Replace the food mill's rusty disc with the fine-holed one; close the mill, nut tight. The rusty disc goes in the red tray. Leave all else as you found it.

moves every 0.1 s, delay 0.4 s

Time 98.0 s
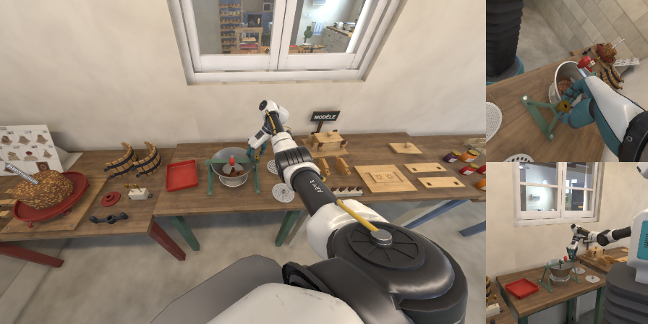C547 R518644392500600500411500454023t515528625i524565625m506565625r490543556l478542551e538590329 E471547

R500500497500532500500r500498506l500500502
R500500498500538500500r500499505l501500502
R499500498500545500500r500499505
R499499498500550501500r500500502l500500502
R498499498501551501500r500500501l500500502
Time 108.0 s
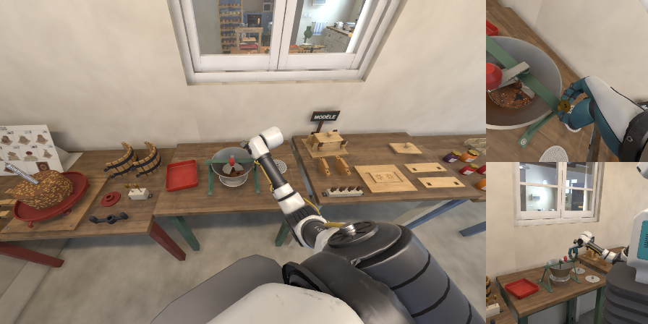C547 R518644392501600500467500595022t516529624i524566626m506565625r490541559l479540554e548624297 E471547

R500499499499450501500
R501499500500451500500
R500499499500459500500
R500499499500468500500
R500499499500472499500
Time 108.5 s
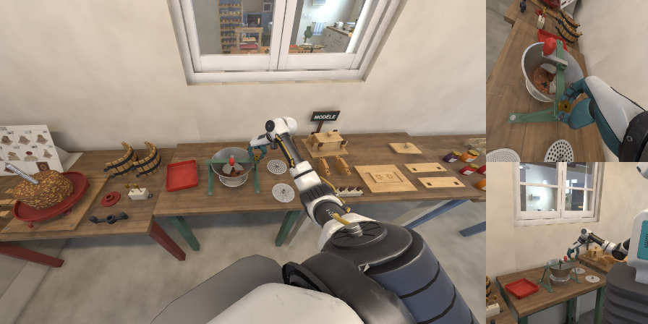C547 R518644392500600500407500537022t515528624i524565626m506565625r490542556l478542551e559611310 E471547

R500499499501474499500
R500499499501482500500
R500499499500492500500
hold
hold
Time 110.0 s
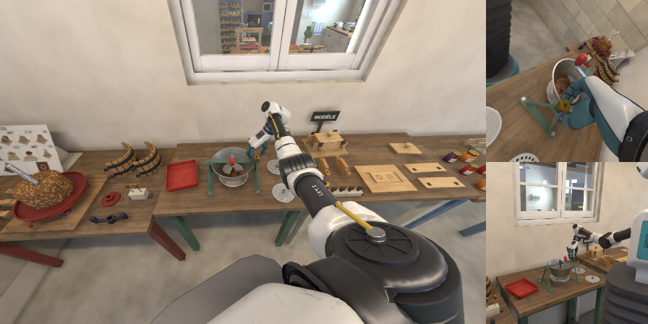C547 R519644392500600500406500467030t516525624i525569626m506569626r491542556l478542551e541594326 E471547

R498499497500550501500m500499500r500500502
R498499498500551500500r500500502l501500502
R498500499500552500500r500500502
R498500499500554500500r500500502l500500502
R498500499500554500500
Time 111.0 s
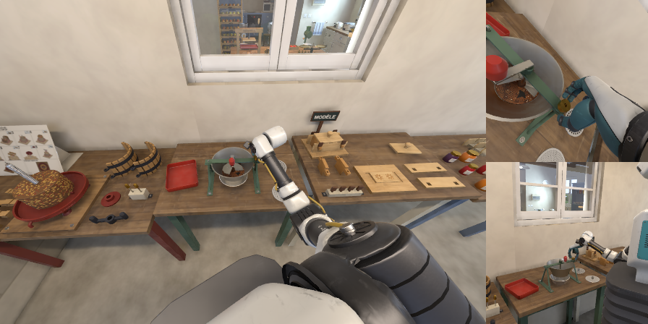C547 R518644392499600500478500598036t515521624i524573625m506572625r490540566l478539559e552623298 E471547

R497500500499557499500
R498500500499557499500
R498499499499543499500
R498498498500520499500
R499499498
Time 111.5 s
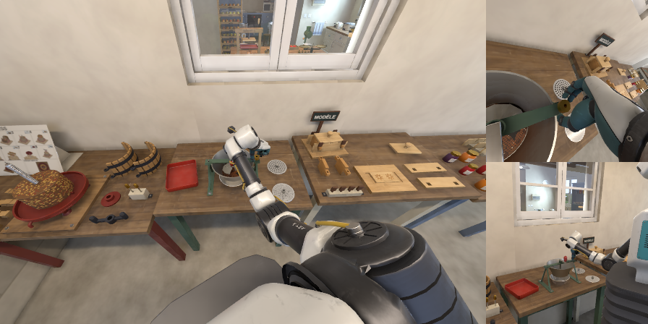C547 R518644392499600501573500569036t515521624i524573625m506572625r490540566l478539559e525622300 E471547

hold
Rm500499500
Rt500504500i500496500m500495500
hold
R499499499500499500500i500496500m500495500
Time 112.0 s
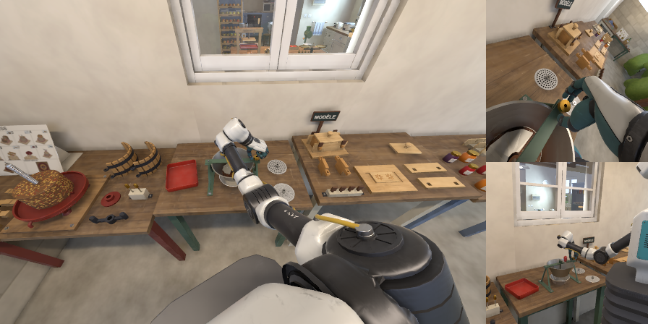C547 R518644392500600501596500526036t515521624i524573625m506572625r490540566l478539559e515611309 E471547

R499499498500498500500t500503500i500496500m500495500
R499500498500497500500t500503500i500496500m501500500
R499500499500495500500i500496500m500500499
R499500499500482500500t500503500i500501500m500501499
R499500498500464500500t500503499i499498499m500495499
R500500497500451500500t501512497i499493498m500491498r500500497l501500498
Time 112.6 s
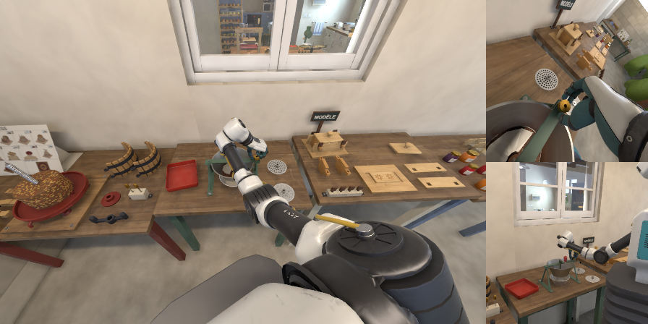C547 R518643392500600500596500528028t515525624i524568625m506568626r490540566l478539559e515611309 E471547

R501500498500446500500t501518495i498488497m500488497
R500500498500444500500t501518494i499488497m499489496r500500497l501501497
R500499498500442500500t501520493i498488497m499489496r500500497l501500497
R500499499500443500500r500500497
R500499499500445501500t500519494r500500497l500500498
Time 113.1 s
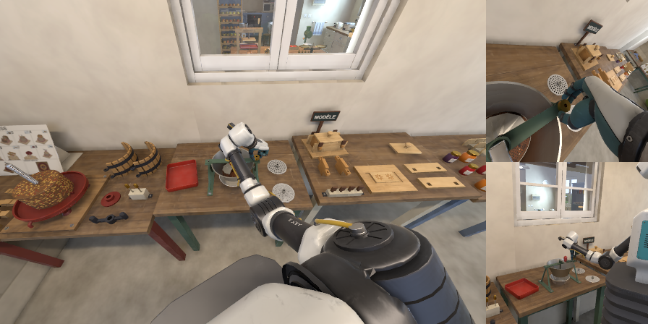C547 R518644392500600500573500568024t516529624i524568625m506567625r490540566l479539559e522620301 E471547

R500500499500446501500r500500497l500500498
R500500499500445501500
R500500499500446501500r500501497l500501498
R500500499499447501500
R500499499499448500500
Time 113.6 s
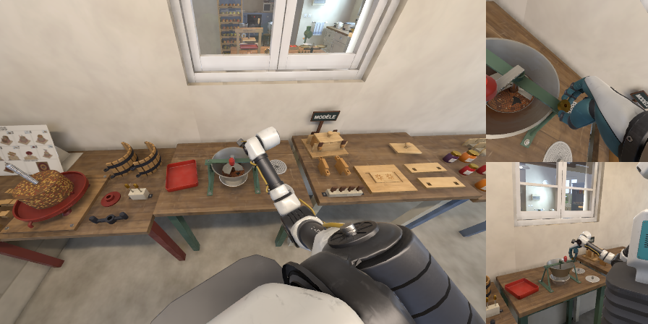C547 R518644392501600500489500599021t516530623i523567625m505565625r490540561l479539555e548624298 E471547

R500500500499449500500r500501499l500501499
R500500500500451500500
R500499499500459501500
R500499499500468500500t500520493r499501499l500501499
R500500499500473500500
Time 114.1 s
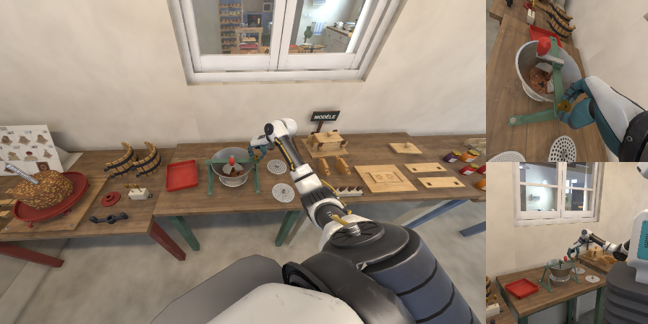C547 R518644392501600500411500546021t515530624i523566625m505565625r490541557l479540552e559612310 E471547

R500500499500474500500
R499499499500480499500
hold
R500499498501498500500
hold
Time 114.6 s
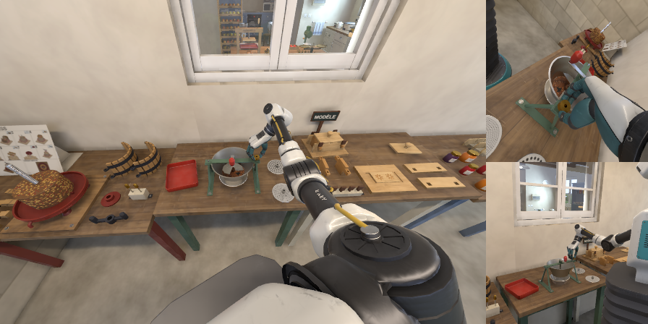C547 R518643392500600500405500469021t515529624i523566625m505565625r490542556l478542551e544597325 E471547

R500500499500500500500
hold
hold
Rt500519494m500491497
Rt500509498i500495499m500496499
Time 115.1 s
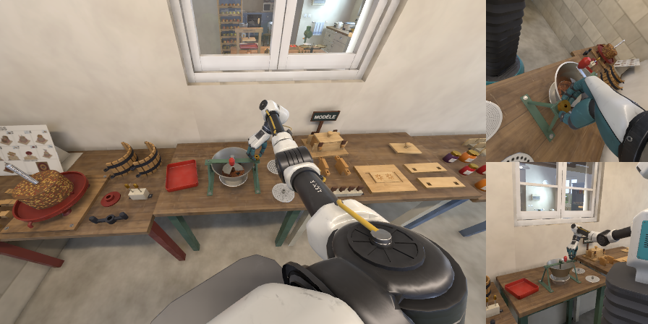C547 R518643392499600500412500453021t515529624i523566625m505565625r490542556l478542551e538590328 E471547

R500499499500501500500t500499500i500501500m500501500
R500499499500502500500t500498500i500502500m500502500
R500500498500504500500t500496500i499504500m500504500
R500500498500508500500t500494500i500505500m500506500r500499502l500499502
R500500499500512500500i500505500m501506500r500499504
R499500499500522500500i500502500m501503500r501497505l501498506
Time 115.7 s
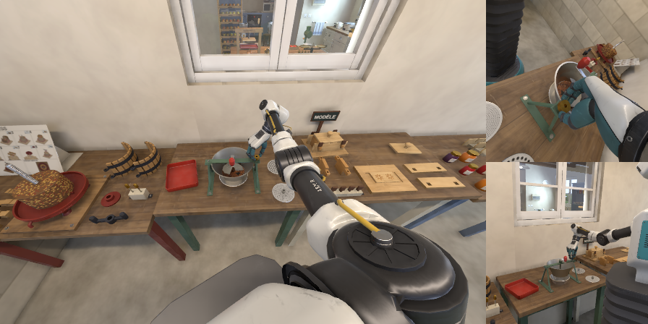C547 R518643392500600500411499454024t515528624i524567625m505566626r490542556l478542551e538589329 E471547

R499500498501531500500r500499506l501499503
R500500497500535500500i500499500r500500504l501498505
R500499497500541500500r500501503
R499499498500547500500r500500502
R498500498500550501500r500500502l500500502
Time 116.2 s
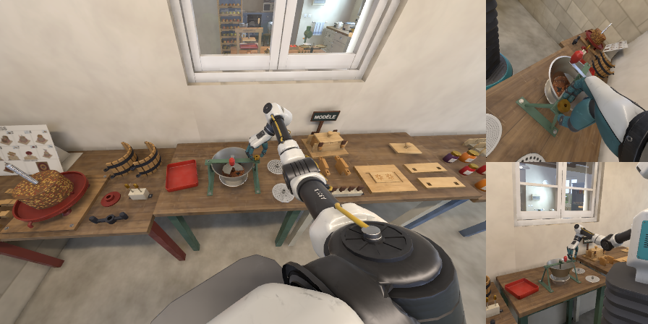C547 R519644392500600500402500478036t515522624i523573625m506573626r490540560l478540555e544597324 E471547

R498499498500551501500
R498500498500552500500r500500501
R498500499500554500500
R498500499500554500500
R498500499500554499500
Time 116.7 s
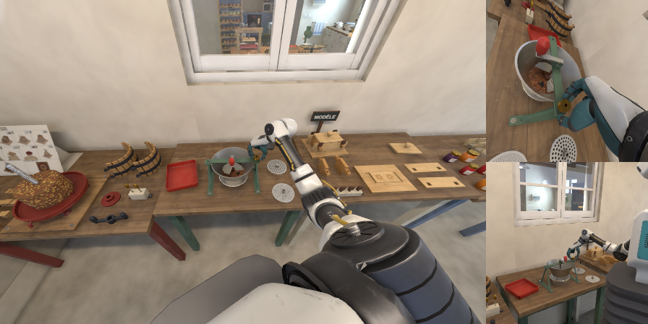C547 R518643392500600500417500556036t515522624i523572625m506573626r490540565l479539559e560613308 E471547

R498500499500555499500
R497500499499556499500
R497500500499556499500
R497500500499557499500
R497500500499557499500
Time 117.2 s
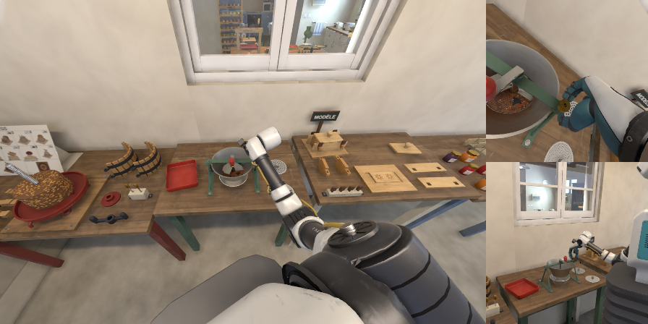C547 R518643392499600500501500600036t515522624i523572625m506573626r490540566l478539560e546624297 E471547

R498500500499557499500
R498499499499550499500
R498498498499530499500
hold
R500500498500501500500
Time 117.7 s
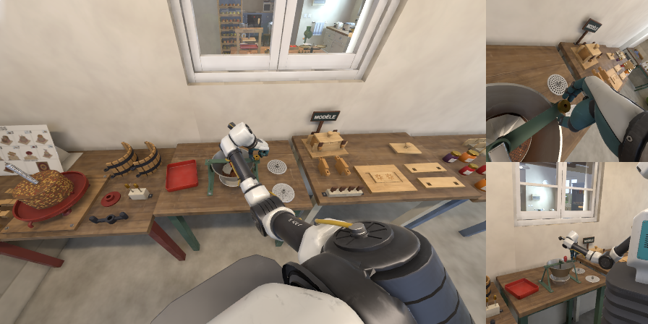C547 R518644392499600501586501551036t515522624i523572625m506573626r490540566l478539560e521618303 E471547

hold
Rt500504501i500495500m500495500
R499499500
R499499500500499500500t500504500i500495500m500495500
Rt500505500m500494500
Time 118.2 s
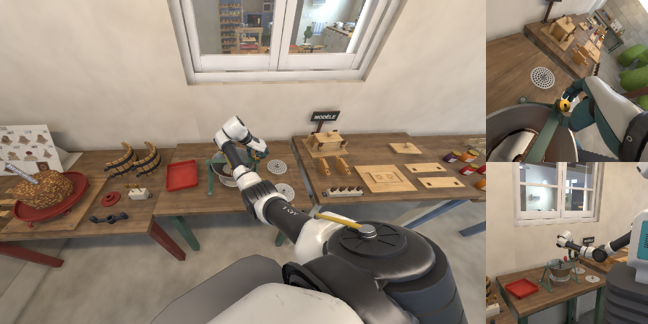C547 R518643392500600500599500517036t515522624i523572625m506573626r490540566l478539560e514609311 E471547

R499500498500497500500t500505500i500500499m500499500
R499500498500491500500
R499500498500482500500t501506498i500495499m500496498
R500500499500465500500t501514495i499490498m500490496r500500497l501500498
R500500499501451500500t502521492i498485497m500486495
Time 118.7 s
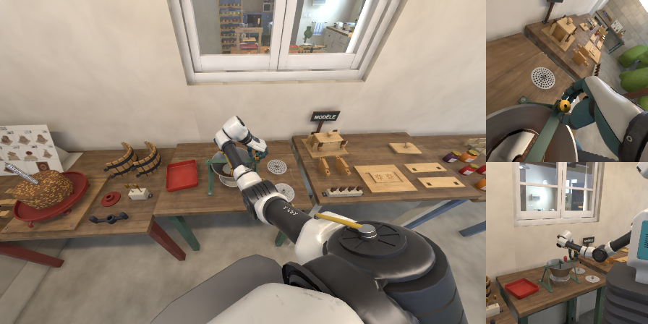C547 R518643392500600500598500518026t515527625i524568626m506567626r490540566l478539560e514609311 E471547

R500499498501444500500t502522492r500500497l501501497
R500499498500443500500r500500497l501500497
R500499498500443500500t501522493
R500499498500444500500t500522493r500500497l500500498
R500499499500444500500r500500497l500500498
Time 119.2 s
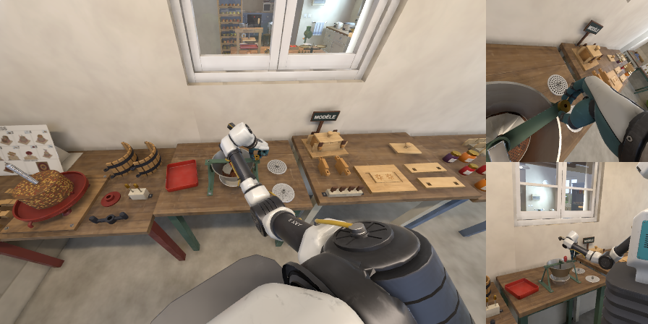C547 R518644392500600500572500570022t516529624i524566625m506565625r490540563l479539558e521618303 E471547

R500500499500445500500
R500500499500446501500r500501497l500501498
R500500499499446501500
R500499499499447501500
R500499499499449500500t500521492r500501499l500501499
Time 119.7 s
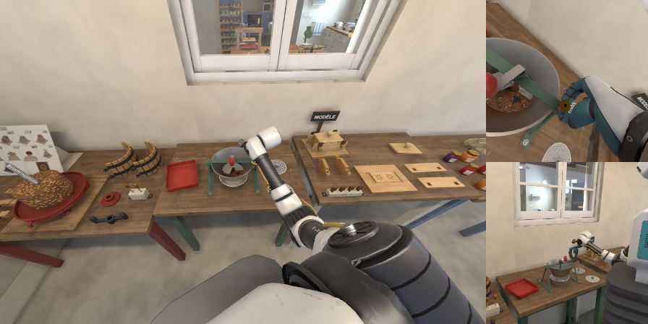C547 R518643392501600500487500599022t516529624i524567626m506565625r490540560l479539554e546624297 E471547

R500500499499449500500
R500500500499450500500
R500499500500455500500r499501499l500501499
R500499499500464500500
R500499499500471500500
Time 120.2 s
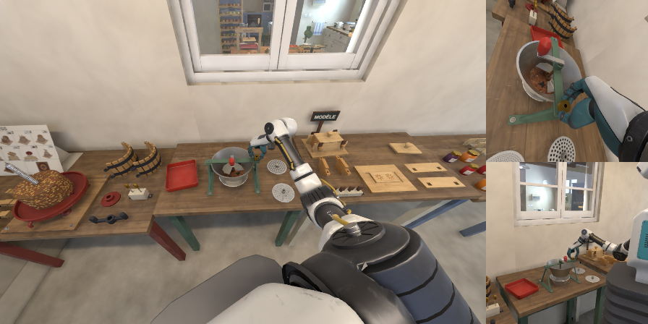C547 R518643392501600500407501536022t515529624i523566626m506565625r490541557l478541552e559613308 E471547

R500499500500473500500t501518494i499489496m499490496r500501499
R500499499500477500500t501518495i499489497
R500499498500487500500t500514496i499491497m500492497
R500500498501496499500
R500500499t501516496
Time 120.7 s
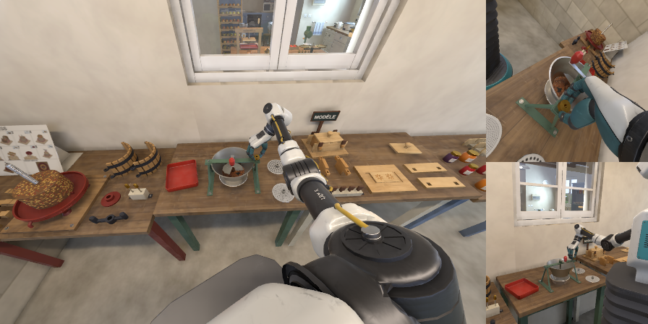C547 R518643392500600500405500468022t515529624i524566626m506565625r490542556l478542551e545598324 E471547

hold
R500499499500500500500
hold
hold
R500496499500508500500
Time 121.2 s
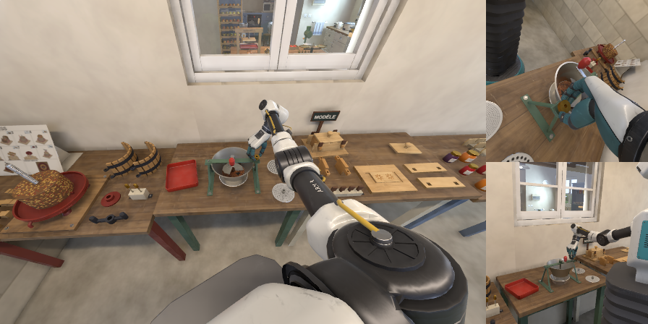C547 R518643392500600500412500452022t514528624i524565625m506565625r490543555l478542551e538589329 E471547

R500491499500515500500
R500489499500518500500t502517495
R501489498500519500500t502519494i498490498m499491497
R506488496500519500500t502516495i498492498m499493497
R513489494500518500500t502517495i498491498m499492497
R525501496500518501500t502519494i498489497m500491497
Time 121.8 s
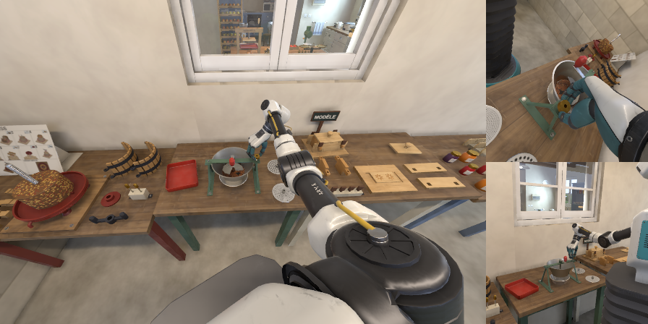C547 R518642392500600500408500462022t514528624i524566625m507565625r490543555l478542551e542594326 E471547

R535516499500518501500t502521493i498488496m500490496
R538528503500518500500t502522492m500489496
R533535506500518500500
R523541507500518500500t502519494i499490497m500491497
R516544506501518500500t502521493i499488496m500490496
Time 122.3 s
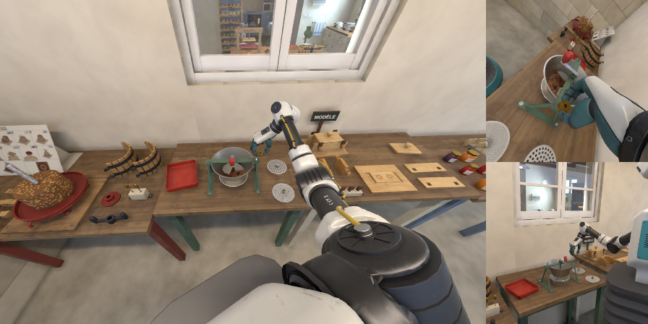C547 R524638391500600500400500495022t515529624i524566625m505565625r490543555l478542551e557602318 E471547

R508547502501517500500t502522493m500489496
R503548498500516500500
R498546496500514499500
R496540496501512499500
R495533496501509500500
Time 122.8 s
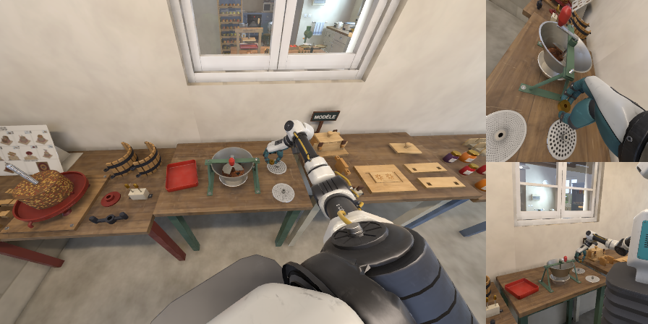C547 R540657394500600500404500528022t515529624i524566625m506565625r490543555l478542551e567606311 E471547

R497526497501505500500
R499519499t501519494i498490497m500491496
R499512499500501499500t501515495i498492498m500493497
R499507499
R499505499
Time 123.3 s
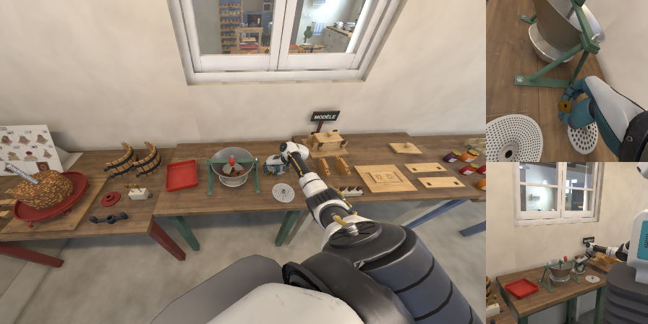C547 R540678393500600500413500550021t515529624i524565625m506565625r490543555l478542551e563613306 E471547

hold
hold
hold
R499501499t500508498i499496499m500497499
R499501499500499500500t500499500i500499500m500499500
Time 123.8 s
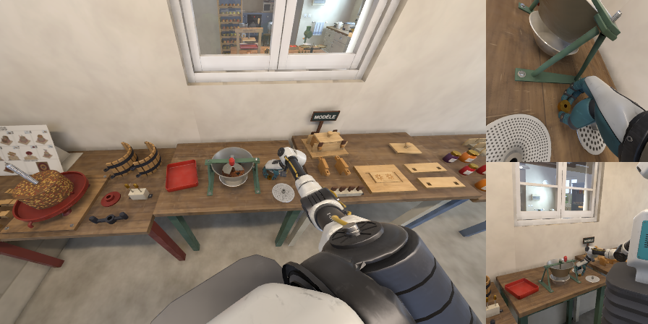C547 R540686393500600500415500553022t515528624i524566625m506565625r490543555l478542551e559614307 E471547

R499500499t500498500i500502500m500502500
Rt500496500i500505500m500504500
Rt500491500i500511500m500512500r500499502l500499501
R500498499t500488500i500511500m500513500r500498506l501498505
R500488500t500492500m500509500r500499504l500499503
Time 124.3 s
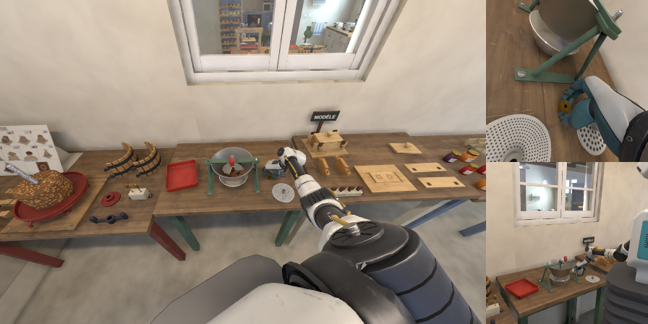C547 R539686393500600500415500552024t515527624i524566625m506565625r490543555l478542551e559613308 E471547

R500477500500501500500i500503500m501503500r500498504l501498506
R502464499500502500500r500499505
R504456499500503500500
R504448500500505500500r500501503l500500502
R503446500500506501500r500500502
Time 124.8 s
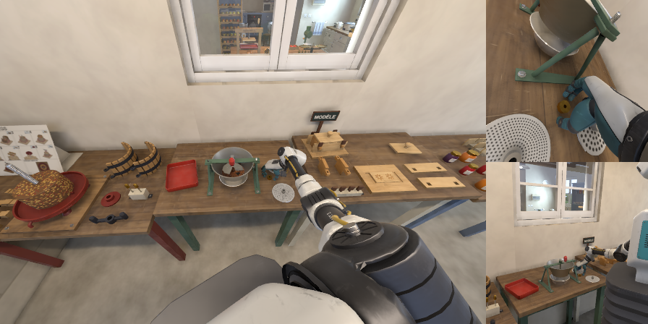C547 R540685393500600500414500552048t515516624i524578625m506578625r490541560l478540554e560613307 E471547

R497444501500505501500l500500501
R487447501500504500500
R473454501500500500500
R461461500500496500500
R453470498499493500500
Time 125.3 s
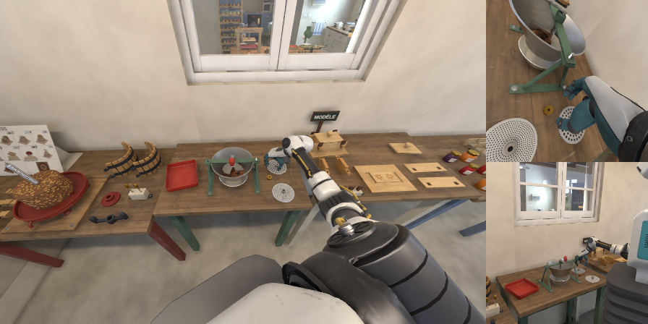C547 R541661394500600500418500558048t515515624i524578625m507578625r490541565l478539559e574611303 E471547

R448476497499490500500
R445481497500488500500
R445484496500488500500
R448489495500489500500
R451492495500489500500
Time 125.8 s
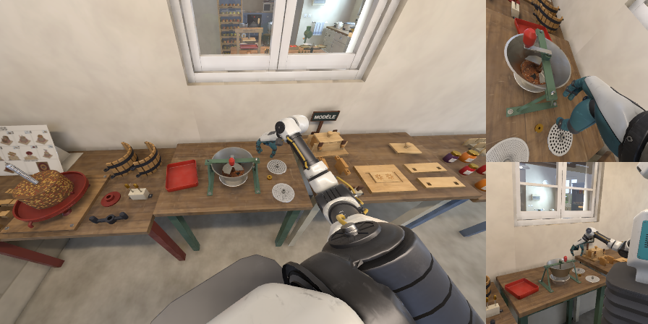C547 R526638394500600500417500556048t515515624i524578625m507578625r490540566l478539559e568609308 E471547

R458498495500492500500
R466502496501495500500
R477507496501499500500
R486509497500503500500
R493509497
